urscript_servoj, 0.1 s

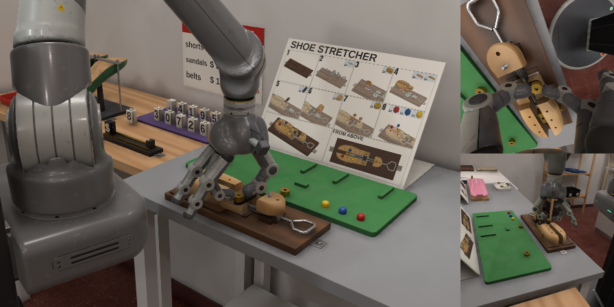R joints -69 28 -71 138 30 47 145, 407 32 50, 0 0 -100, -98 20 0, 16, tips 0 -22 157, 30 112 167, 0 18 159, -30 115 165. Torso joints 745. Camera -159 -745 547, 53 75 -39, 82 -57 1
servoj([-1.2087, 0.4831, -1.2341, 2.4092, 0.5233, 0.8214, 2.5389])
rq_move(228)
set_thumb([0.000, -0.022, 0.157])
set_index([0.030, 0.112, 0.167])
set_middle([0.000, 0.018, 0.159])
set_ring([-0.030, 0.115, 0.165])
set_torso([0.745])

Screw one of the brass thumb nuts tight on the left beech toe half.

servoj([-1.1277, 0.3975, -1.1276, 2.4103, 0.4184, 0.7514, 2.2217])
rq_move(224)
set_thumb([0.000, -0.023, 0.157])
set_index([0.030, 0.111, 0.167])
set_ring([-0.030, 0.115, 0.164])
